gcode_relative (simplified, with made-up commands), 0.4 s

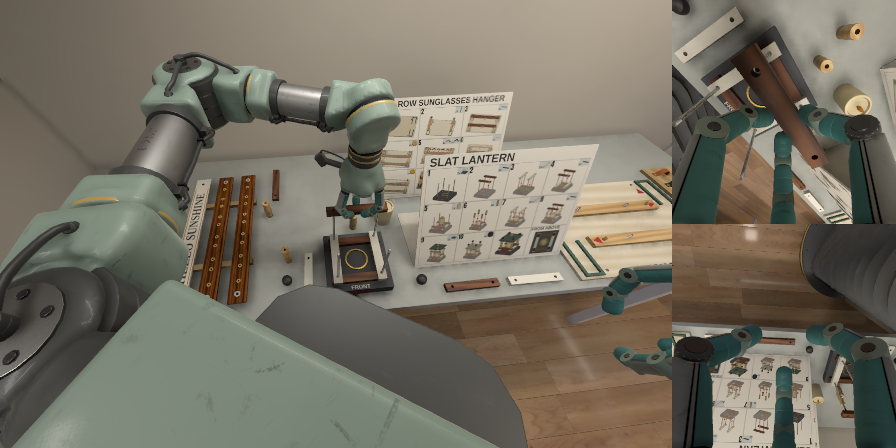R 297 -267 1117, 0 0 -100, -7 100 0, 48, tips 0 -32 147, 28 16 147, -28 16 147. L 440 133 985, 2 2 -100, 87 49 2, 24, tips 0 24 147, 16 -10 145, -14 -9 146. Base. Head 24 54. Camera 92 29 1426, 53 24 -81, 41 -91 0

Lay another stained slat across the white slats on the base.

T2 G91 G1 X0.0 Y-0.3 Z-50.2 A0.0 B0.0 C0.0 S8.8
